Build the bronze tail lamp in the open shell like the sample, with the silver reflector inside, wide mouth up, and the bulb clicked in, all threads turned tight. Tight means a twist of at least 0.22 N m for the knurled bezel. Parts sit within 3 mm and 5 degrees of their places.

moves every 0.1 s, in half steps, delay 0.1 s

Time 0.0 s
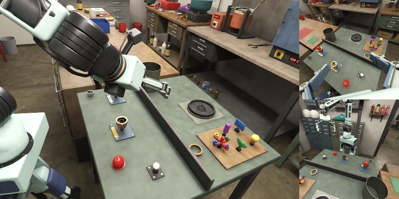C535 R500572366536568564591489460138e396491343

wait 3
Re496500487
hold
Re496500485
hold
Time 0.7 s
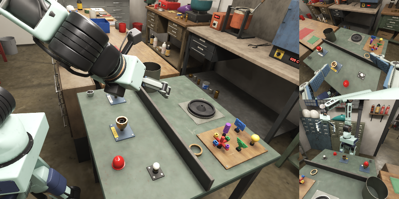C535 R499572366536568564591489461138e395491342

Re498502490
hold
hold
hold
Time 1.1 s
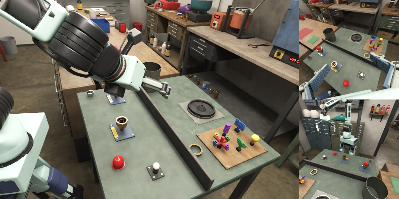C535 R499572366536568564591489460138e395491340

B496500500
B486502501
B472504503
B458505505
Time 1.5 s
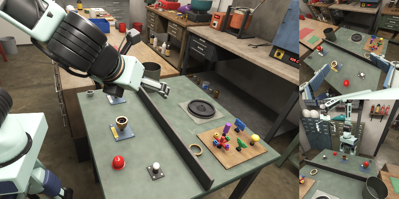C535 R498572366536568564591489461138e392491340

B448506505
B442507505
B441507506
B444507506
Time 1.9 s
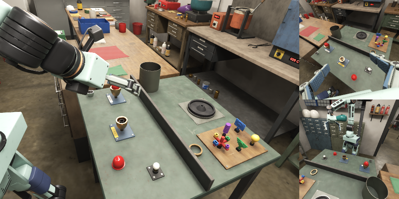C535 R476572367535568564592489462138e371491339

B453506505
B465504503
B479502502
hold
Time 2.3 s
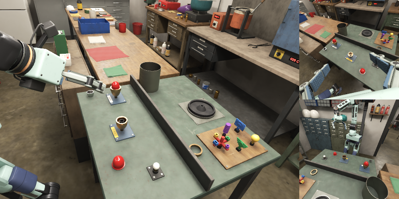C535 R455572367534568565592489463138e350491337

hold
hold
hold
hold
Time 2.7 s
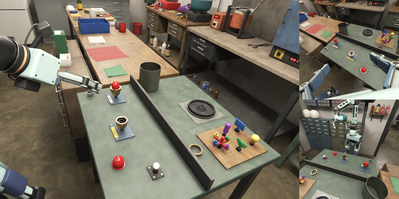C535 R453572367534568565592489463138e349491337

hold
R495504517
R490510537500500502479
R482520562500502502500
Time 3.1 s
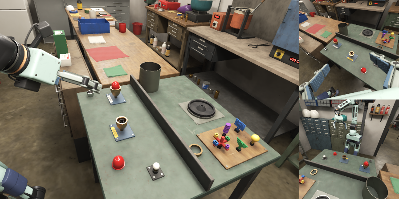C535 R452572368534568565592489463138e348491337

R478532580500502502460
R474540591500504502500
R473544595499504504460
R473546595497504504473
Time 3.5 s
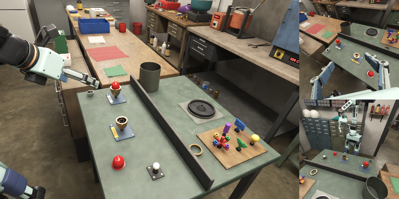C535 R448579384534569564592491462104e345491336

R474548593497502504467
R474550593499502504500
R475550595499504504500
R475552595499504504500
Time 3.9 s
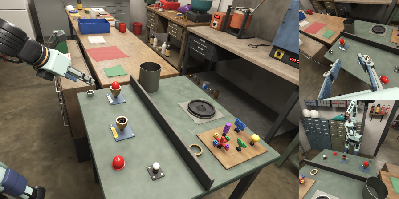C535 R443588402533571562591492460065e349491339

R474552593499504504500
R476552593499504504500
R476552593499504504500
R475554595499504504500
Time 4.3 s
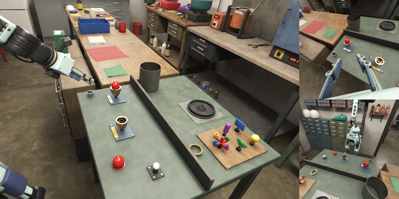C535 R437600425533573560590495457056e359491346

R476556591499504504500
R476556589499504504500
R474558591499502504500
R476560591499502504500
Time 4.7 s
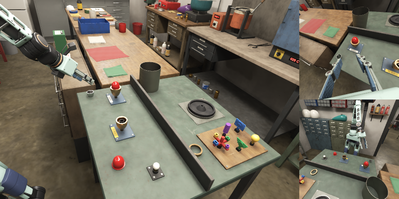C535 R431613445532575558589498454056e370494361

R479560588499504504500
R479562582e479544610
R483560572500502502500e468548604
R488548553e474542579
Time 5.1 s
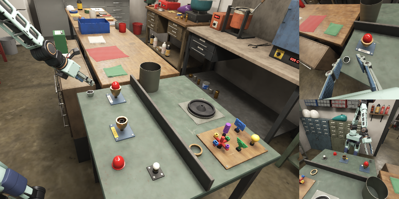C535 R426626464531577556588500452056e371502383

R495536530e484530550
R500520512
hold
hold
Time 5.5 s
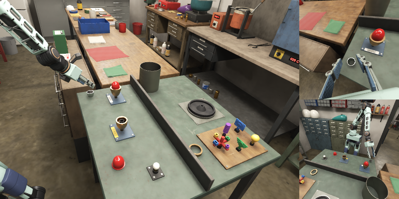C535 R424635471531577556588500452056e367509395

hold
R500500500
hold
R500502500
R503514505500502500500
R507528509
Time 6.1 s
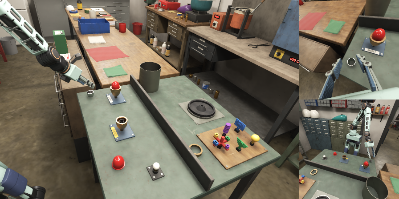C535 R425635471531577556588500452056e367509395

R509542509
R507546509
R503540505
R502526502e488522526
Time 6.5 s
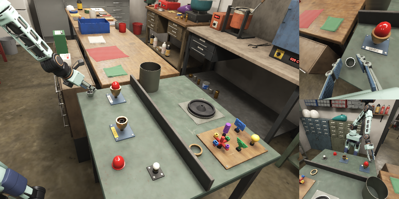C535 R426644473531577556587500451056e367515403

R502512500e487512516
Re493504505
hold
R498498500500500500477
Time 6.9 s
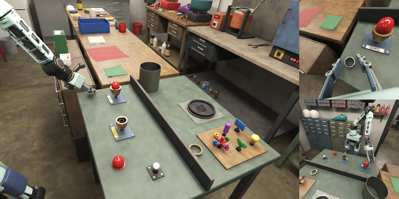C535 R426647473531577556587500451056e366518406

hold
R500500500
hold
hold
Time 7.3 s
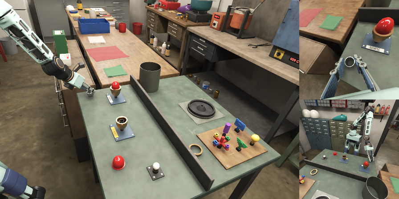C535 R426646473531577556587500451036e365518406

hold
R500502500498500500496
R500498500
R503488496500502500500
R508474489502504500500
R523462471500508500500
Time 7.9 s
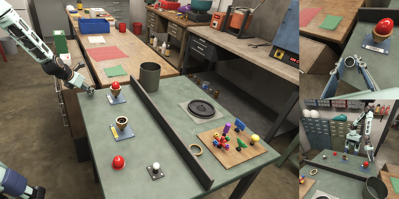C535 R426645473532577555587500451036e365517405

R540456451500510500500
R550458437500514500500
R557462430500518500500
R560466426500520500500
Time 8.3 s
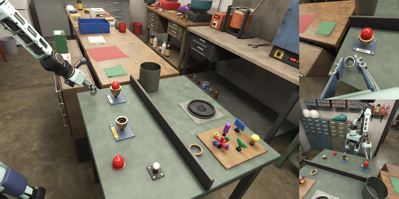C535 R434637464536577553583500444036e368510397

R562470422500520500500
R562472422500522500500
R560474424498522500500
R560476424498522500500
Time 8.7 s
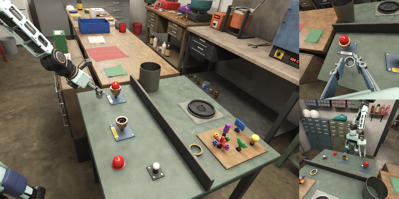C535 R447630447544576547574500432036e371505388

R563478421500522498500
R562482422500522498500
R562484422500522500500
R565486421500520500500
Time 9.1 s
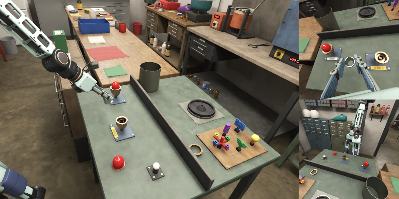C535 R460625430551576540562500421036e374502381

R562490422500518500500
R560498426498516500500
R552506435498514498500
R535516455500510498500
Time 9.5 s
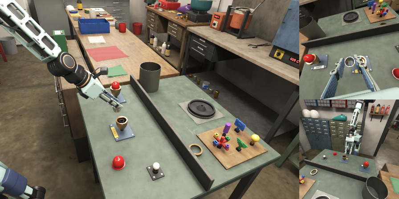C535 R473623414556577532550500414036e380501375

R520520477
R509516491
R502506498500502500500
hold
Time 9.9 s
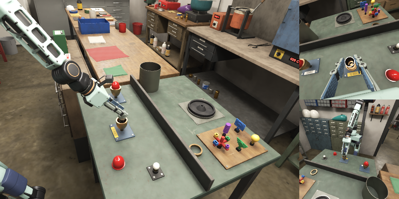C535 R479627407558576530546499411036e384504377

hold
R500500500
hold
R500502500
R498510500500500502500
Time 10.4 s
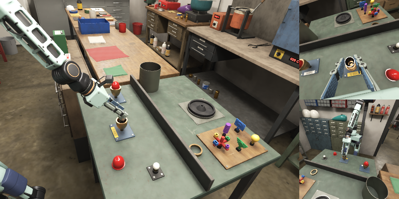C535 R478627407558576529546500411036e384504378

R498520498
R498522498
R498520500
R500518500
